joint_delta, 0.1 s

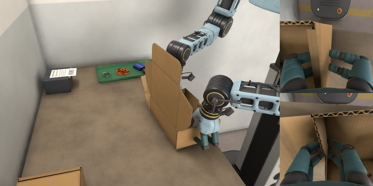R joints 4 11 -35 93 8 -84 -58, 390 -101 28, 11 0 -99, -5 100 0, 0, tips 18 -6 131, 19 7 130, -19 7 130, -19 -7 130. L joints 8 28 -44 97 34 -75 -43, 360 113 23, 2 -20 -98, -10 97 -20, 4, tips 19 11 105, 19 -9 107, -19 -9 107, -19 11 105. Torso joints 818. Base. Camera 666 579 554, -19 -81 -55, -97 23 -1

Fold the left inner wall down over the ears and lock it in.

R500499500495500502500500t500512494i499479488m499483492r499517491 L513490491485494480502496t500494496i500511489m500512489r500489491 B500500500
